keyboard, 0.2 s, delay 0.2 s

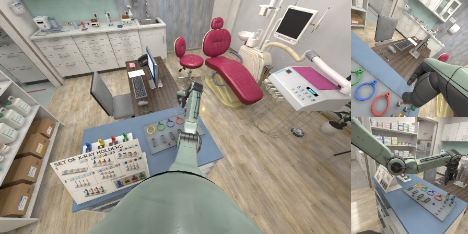R 46 696 707, -1 100 0, -46 -1 89, 12, tips 19 34 149, 21 78 151, 7 52 90, -13 49 80. Base. Camera 871, 0 77 64, 100 0 0

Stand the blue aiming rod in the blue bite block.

> d38 f11 s2 e3 x1
